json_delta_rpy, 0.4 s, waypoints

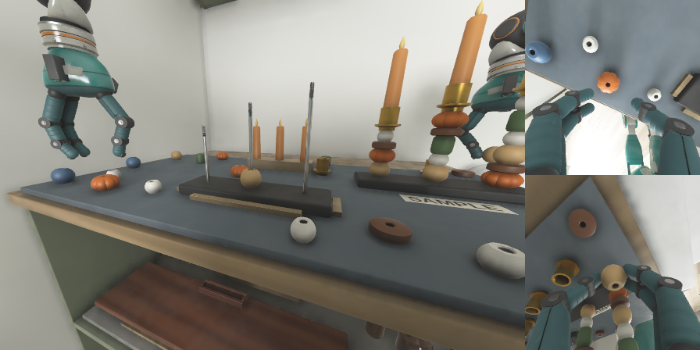R 504 -499 81, -21 15 -96, -82 -57 9, 27, tips 0 -23 145, 12 22 147, -12 22 146. L 519 265 93, 0 0 -100, 0 -100 0, 52, tips 0 35 146, 12 -34 147, -12 -34 147. Base. Head -4 16. Camera 185 -7 131, 96 -7 -27, -7 -100 0

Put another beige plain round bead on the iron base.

{"right": {"position": {"x": 9.9, "y": -16.9, "z": 81.8}, "rotation": {"roll": -0.3, "pitch": 0.4, "yaw": 10.5}, "grip": 0.10, "thumb": {"thumb_x": 0.0, "thumb_y": 5.0, "thumb_z": -2.0}, "index": {"index_x": 0.0, "index_y": -5.0, "index_z": -2.1}, "middle": {"middle_x": 0.0, "middle_y": -3.0, "middle_z": -1.0}}, "left": {"position": {"x": 0.1, "y": 0.1, "z": -0.1}, "thumb": {"thumb_x": 0.0, "thumb_y": -0.6, "thumb_z": 0.3}, "index": {"index_x": 0.0, "index_y": 0.1, "index_z": 0.2}, "middle": {"middle_x": 0.0, "middle_y": 0.1, "middle_z": 0.2}}, "base": {"forward": 0.0, "left": 0.3, "turn_left": 0.0}}
